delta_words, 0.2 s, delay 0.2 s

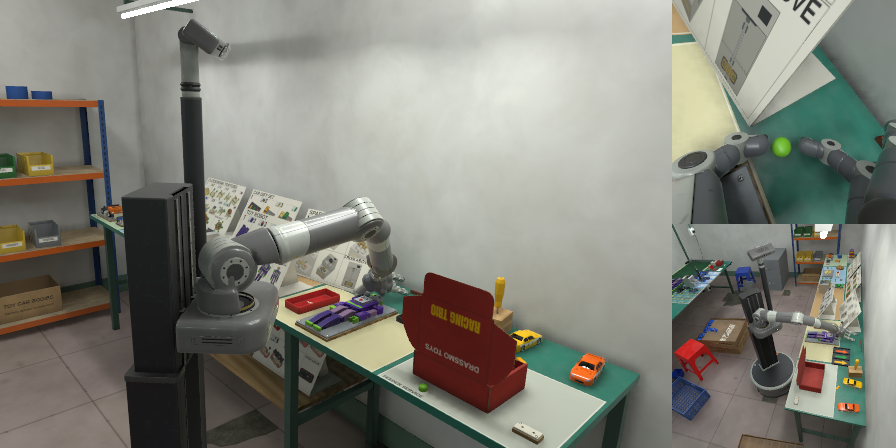R 170 745 1860, -2 72 70, 96 -18 21, 34, tips 0 -30 158, 30 125 157, 0 28 160, -30 123 158. Base. Camera 1558, 1 24 97, 100 -3 0

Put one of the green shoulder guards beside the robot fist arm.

R down 1 close 10t500505500i500500500m500495500r500501499 B500500500
